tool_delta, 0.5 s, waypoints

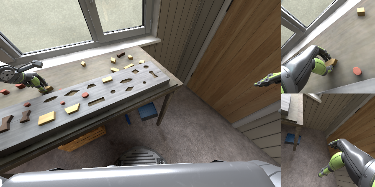R 459 263 201, 0 100 1, 12 -1 99, 96, tips 15 -12 123, 21 106 124, 4 106 125, -13 107 122, -28 104 102. L -534 387 349, -1 100 0, 57 0 -82, 17, tips 15 -30 124, 24 -62 125, 6 -62 125, -10 -41 66, -21 -39 59. Base. Head -2 51. Camera 424, 0 78 63, 100 0 0

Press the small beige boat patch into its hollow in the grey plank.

R500500500500500500500 L502508451500500500484t503470488i497516494m500515493r500500494l500500495 B500500500
